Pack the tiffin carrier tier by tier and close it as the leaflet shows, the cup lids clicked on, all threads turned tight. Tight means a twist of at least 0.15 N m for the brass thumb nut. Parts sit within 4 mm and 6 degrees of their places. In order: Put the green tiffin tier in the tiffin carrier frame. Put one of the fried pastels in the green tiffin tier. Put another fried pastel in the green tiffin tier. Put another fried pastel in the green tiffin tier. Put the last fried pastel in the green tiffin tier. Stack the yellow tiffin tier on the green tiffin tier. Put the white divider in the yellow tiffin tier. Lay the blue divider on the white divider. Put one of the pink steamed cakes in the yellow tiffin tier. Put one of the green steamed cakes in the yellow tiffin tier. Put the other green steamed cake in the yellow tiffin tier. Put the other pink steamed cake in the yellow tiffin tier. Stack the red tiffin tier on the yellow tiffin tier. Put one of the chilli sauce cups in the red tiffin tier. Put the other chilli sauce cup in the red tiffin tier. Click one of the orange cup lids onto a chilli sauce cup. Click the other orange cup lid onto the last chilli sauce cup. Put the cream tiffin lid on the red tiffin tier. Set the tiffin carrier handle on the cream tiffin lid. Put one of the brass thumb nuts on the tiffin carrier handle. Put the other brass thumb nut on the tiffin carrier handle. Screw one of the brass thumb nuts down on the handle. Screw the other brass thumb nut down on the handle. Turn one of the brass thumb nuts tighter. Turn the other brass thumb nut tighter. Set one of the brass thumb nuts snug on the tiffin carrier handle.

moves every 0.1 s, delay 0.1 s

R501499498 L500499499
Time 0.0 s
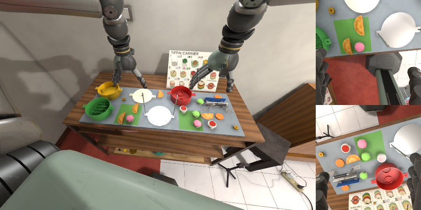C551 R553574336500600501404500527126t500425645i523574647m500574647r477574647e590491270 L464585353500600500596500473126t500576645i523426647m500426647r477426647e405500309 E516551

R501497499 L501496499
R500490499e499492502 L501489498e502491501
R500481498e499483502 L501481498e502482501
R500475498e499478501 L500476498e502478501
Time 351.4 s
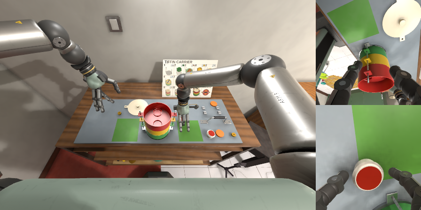C552 R541664345511597481499481402065t500458645i523602629m500541647r477602630e578550319 L439604343536593490542493591045t500544645i523408637m500482657r477408637e376521284 E500552

hold
R501499499t500501500m500498500
Rt500505500m500495500
hold
Rt500505500m500495500
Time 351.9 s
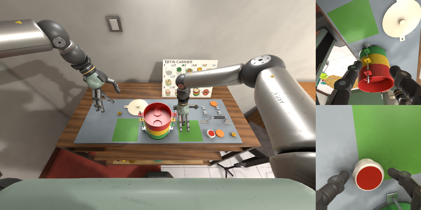C552 R540664345511597481499481402061t500460645i523602629m500538647r477602630e578550319 L439604343536593490542493591045t500544645i523408637m500482657r477408637e376521284 E500552

Rt500505500m500495500
Rt500505500m500495500
Rt500505500m500495500
Rt500506500m500494500
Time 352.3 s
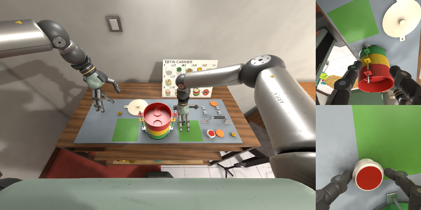C552 R540664345511597481499481402050t500465645i523602629m500533647r477602630e578550319 L439604343536593490542493591045t500544645i523408637m500482657r477408637e376521285 E500552

Rt500506500m500494500
Rt500501499m500498499
Rt500504499i500498502m500493498r500499501
Ri500495504r500496503
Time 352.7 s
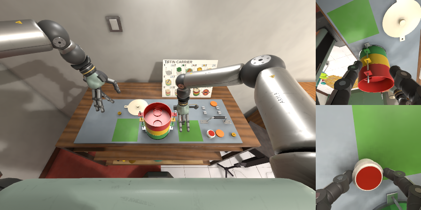C552 R540664345511598481499481402045t500468645i523602629m500531647r477602630e578550319 L439604343536593490542493591045t500544645i523408637m500482657r477408637e376521284 E500552

Rt500505499i500494505r500495504
Ri500494505r500496504
Ri500494504r500494505
Ri500493505r500495504
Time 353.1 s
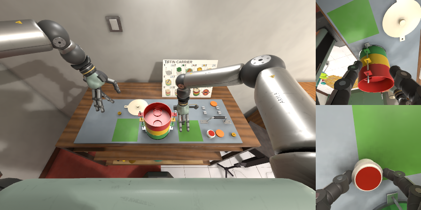C552 R540664345511598481499481402044t500468645i523596634m500530646r477598633e578550319 L439604343536593490542493591045t500544645i523408637m500482657r477408637e376521284 E500552

Rr500498501
R501498499
R501496499
R501493499
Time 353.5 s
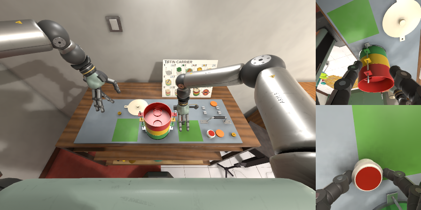C552 R541663345511597481499481402044t500468645i523590638m500530646r477591638e578550319 L439604343536593490542493591045t500544645i523408637m500482657r477408637e376521284 E500552

R501490499
R500489499
R500490499
R501492499
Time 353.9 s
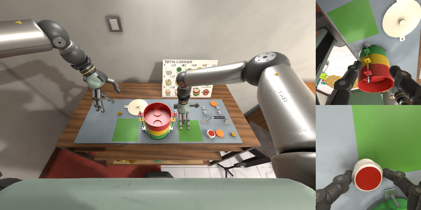C552 R540660346511598481499481402044t500468645i523590639m500530646r477591639e579548319 L439604343536593490542493591045t500544645i523408637m500482657r477408637e376521284 E500552

R501495499
hold
hold
hold
R501493498
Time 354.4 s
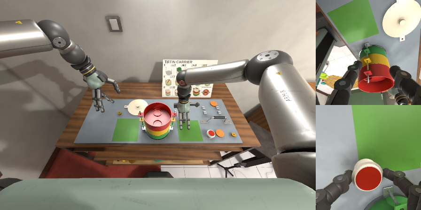C552 R540658346511597481499481402044t500468645i523590639m500530646r477591639e579546319 L439604343536593490542493591045t500544645i523408637m500482657r477408637e376521284 E500552

R501484498e501489499
R501472499e501482498
R501462499e504476496
R501450499e505471494
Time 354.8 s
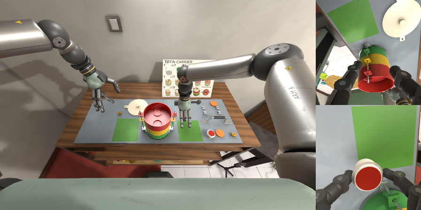C552 R540650345511598481499481402044t500468645i523590639m500530646r477591639e580542318 L439604343536593490542493590045t500544645i523408637m500482657r477408637e376521284 E500552

R501442499e502461491
R501437500e498454488
R501436499e494452486
R500437501499498500500e490454484
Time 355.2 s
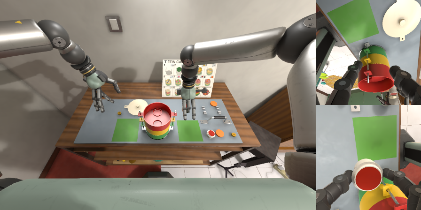C552 R541624346511598481499481402044t500468645i523590639m500530646r477591639e582525313 L439604343536593490542493591045t500544645i523408637m500482657r477408637e376521284 E500552

R497441506500494501500e486465488
R487453518501484502500e474478495
R478469529501473503500e458486502
R473484532502466503500
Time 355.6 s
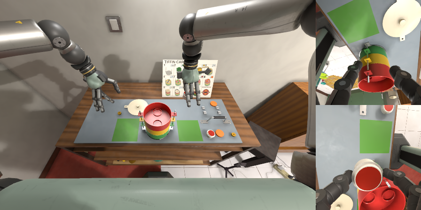C552 R536602351512598484517482403044t500468645i523590639m500530646r477591639e577509308 L439604344536593490542493590045t500544645i523408637m500482657r477408637e376521285 E500552

R471494527503464503500
R472499510502464503500
R473500493502464502500
R473499475502464501500
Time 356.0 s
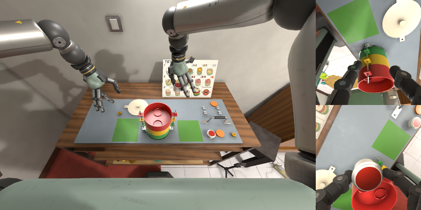C552 R524599360514599493565486425044t500468645i523590639m500530646r477591639e562506308 L439604343537593490542493591045t500544645i523408637m500482657r477408637e377521284 E500552

R473499463502465501500
R472504462502464500500
R472510468502464499500
R472517479501465498500e477497498
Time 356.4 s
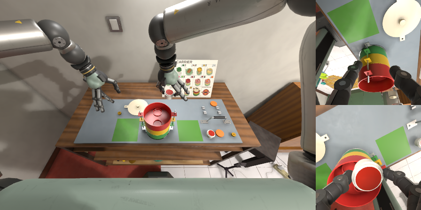C552 R511601347515599504594487469044t500468645i523590639m500530646r477591639e559500305 L439604343536593490542493590045t500544645i523408637m500482657r477408637e376521285 E500552

R472522488501466497500
R476525493501471497500
R481526495500476498500
R490527497500485499500
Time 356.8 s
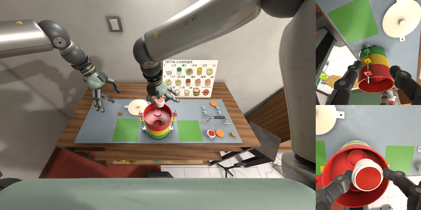C552 R500611342516598513597482516044t500468645i523590639m500530646r477591639e549500304 L439604343537593490542493591045t500544645i523408637m500482657r477408637e377521285 E500552

R497527498501494500500
R500523499
R502516499
R501508499500500500500
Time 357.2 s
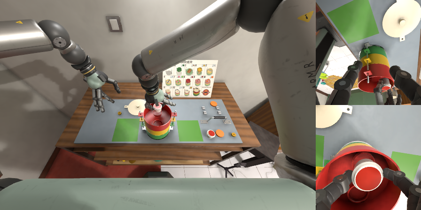C552 R498622342516598515595481525044t500468645i523590639m500530646r477591639e543506308 L439604343536593490542493591045t500544645i523408637m500482657r477408637e376521285 E500552

hold
R501499498
hold
hold
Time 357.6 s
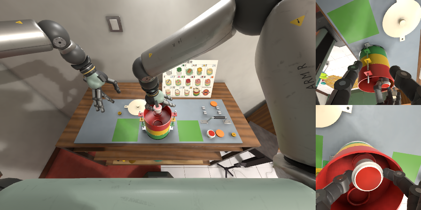C552 R498623342516598515595481526044t500468645i523590639m500530646r477591639e543508308 L439604343537593490542493590045t500544645i523408637m500482657r477408637e377521285 E500552

hold
R501500499
R501502499500500501500
R501503499
R501503499
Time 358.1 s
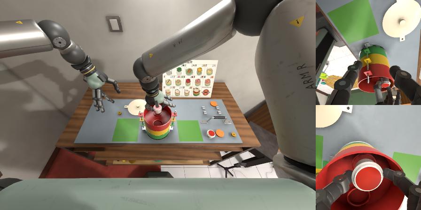C552 R498624342515598515595482526044t500468645i523590639m500530646r477591639e543508309 L439604343537593490542493590045t500544645i523408637m500482657r477408637e377521285 E500552

R501503499500500501500
R501504499
R502504499
R502504499
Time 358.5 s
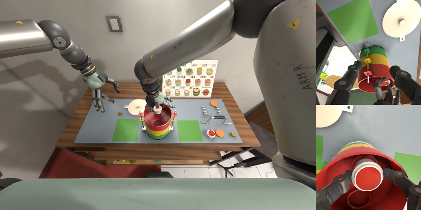C552 R498626342514598515595482526044t500468645i523590639m500530646r477591639e544509309 L439604343536593490542493591045t500544645i523408637m500482657r477408637e376521285 E500552

R501504499
R501504499
R501505499
R501505499
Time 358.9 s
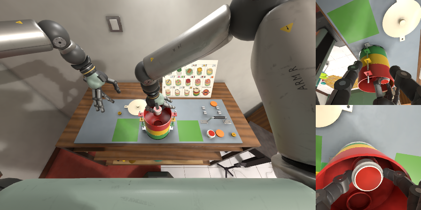C552 R498628342514598515595482526044t500468645i523590639m500530646r477591639e543511310 L439604343537593490542493591045t500544645i523408637m500482657r477408637e376521285 E500552

R501504499
R501504499
R501504499
hold
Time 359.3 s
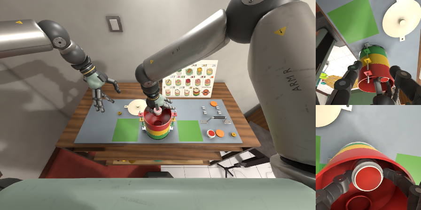C552 R498630342515598515595482526044t500468645i523590639m500530646r477592638e543512311 L439604343536593490542493591045t500544645i523408637m500482657r477408637e376521285 E500552

R501499499
hold
R501499499
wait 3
R500499498t500503499m500496499r500499501
Rt500501500m500499500r500501500
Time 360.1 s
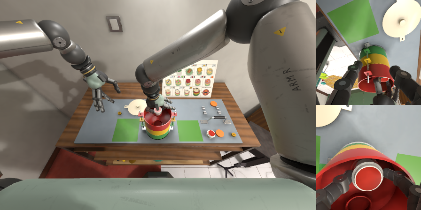C552 R498630342514598515595482526044t500468645i523590639m500530646r477592638e543512311 L439604343536593490542493591045t500544645i523408637m500482657r477408637e376521285 E500552

R500500499t500499500m500501500
R500500499r500501499
Rt500499500m500501500
Rt500498500m500501500
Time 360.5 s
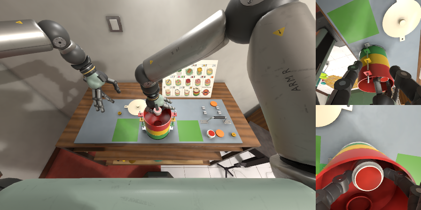C552 R497630342514598515595482526047t500467645i523590639m500532647r477592638e542513311 L439604343536593490542493591045t500544645i523408637m500482657r477408637e376521285 E500552

Rt500496500m500503500
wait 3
R501499499r500501499
R501495499
R501491499
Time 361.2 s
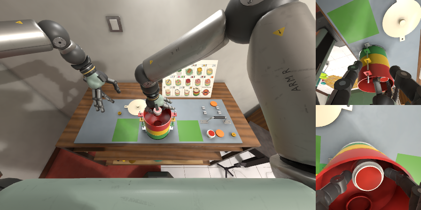C552 R497630342514598515595482526053t500464645i523590639m500534647r477592638e542512311 L439604343536593490542493591045t500544645i523408637m500482657r477408637e376521285 E500552

R501487499
R502483498i500504498r500506496
R502478498i500508494r500509493
R501476499i500509493r500507495
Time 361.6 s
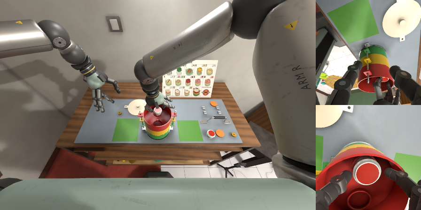C552 R498625342514598515595482526053t500464645i523591638m500534647r477589640e544509309 L439604343537593490542493591045t500544645i523408637m500482657r477408637e377521285 E500552

R501480499i500504496r500509492
R501487499i500506494
R501494499r500507494
Ri500507494
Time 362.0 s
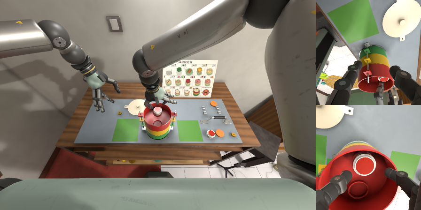C552 R497617342514598515595482526053t500464645i523595635m500534647r477596635e546504307 L439604343537593490542493590045t500544645i523408637m500482657r477408637e376521285 E500552

hold
hold
Rr500503497
R501499499i500504496
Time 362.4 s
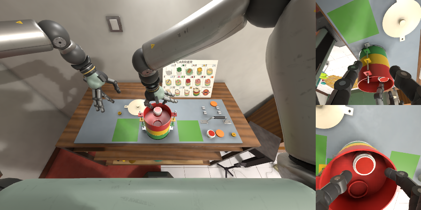C552 R498617342514598515595482526053t500464645i523600632m500534647r477600631e546504307 L439604343536593490542493591045t500544645i523408637m500482657r477408637e376521285 E500552

R503496500500501501500t500496500m500504500
R505492501500503501500t500494500m500507500r500503497
R513491504500509502500
R524495509500517504500r500504496
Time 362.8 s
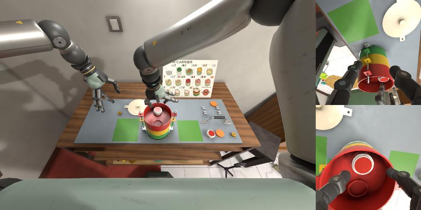C552 R499615342514598514596483522061t500460645i523600631m500538647r477600632e547504307 L439604343537593490542493591045t500544645i523408637m500482657r477408637e377521285 E500552

R534499514499525506500
R541500518499530507500
R544499516499533507500
R545499511499534507500
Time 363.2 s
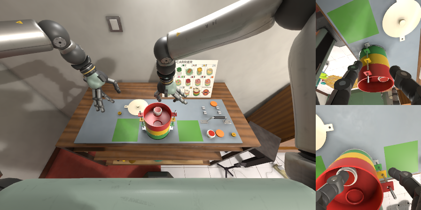C552 R513614349509599509598493484065t500458645i523600631m500541647r477600631e561506308 L439604343537593490542493591045t500544645i523408637m500482657r477408637e376521285 E500552

R545499502499534507500e546508495
R545499493498534506500e548506490
R544498481497533505500
R544499470496533505500
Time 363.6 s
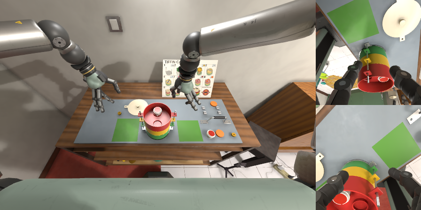C552 R533614349502600503578501437065t500458645i523600631m500541647r477600631e583509306 L439604343537593490542493590045t500544645i523408637m500482657r477408637e376521284 E500552

R543502463496533505500e558519477
R544505461495533504500e558525473
R545512463494534504500e553526470
R544520466494534503500
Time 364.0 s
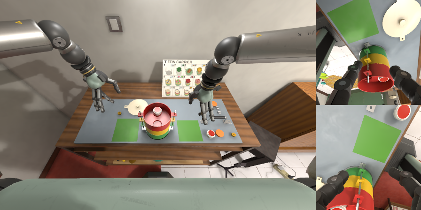C552 R551616334494600498537500407065t500458645i523600631m500541647r477600631e608516296 L439604343537593490542493591045t500544645i523408637m500482657r477408637e376521285 E500552

R541529472493532503500
R539537479493531502500e534541475
R537543485493529502500
R535546489493527501500e520538482
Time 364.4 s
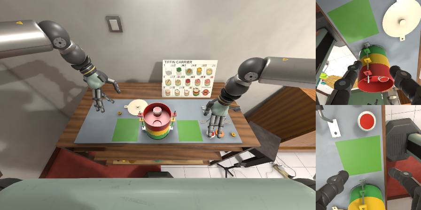C552 R569630323487599492490491401065t500458645i523600631m500541647r477600631e627531283 L439604344536593490542493591045t500544645i523408637m500482657r477408637e376521285 E500552

R531544491494524501500e514532485
R527538492495520501500e510527487
R520528493497515500500e507520490
R512517495498510500500
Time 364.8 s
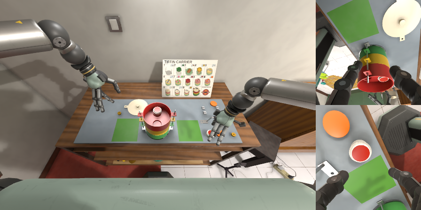C552 R582648320482598489458482411065t500458645i523600631m500541647r477600631e634545274 L439604344536593490542493591045t500544645i523408637m500482657r477408637e376521285 E500552

R506508498499505500500
hold
hold
hold
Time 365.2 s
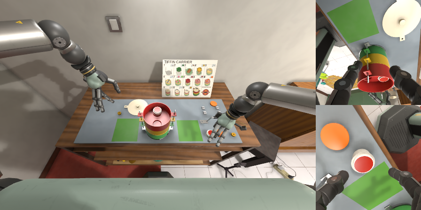C552 R585652319481598488452481414065t500458645i523600631m500541647r477600631e635548273 L439604344536593490542493591045t500544645i523408637m500482657r477408637e376521285 E500552

hold
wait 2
R498499499
hold
hold
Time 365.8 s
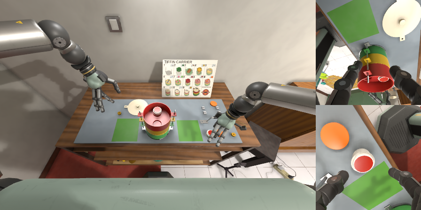C552 R584652319481598489452481414065t500458645i523600631m500541647r477600631e635548273 L439604344536593490542493591045t500544645i523408637m500482657r477408637e376521285 E500552

R500500499
R500505499
R501512500
R501520500
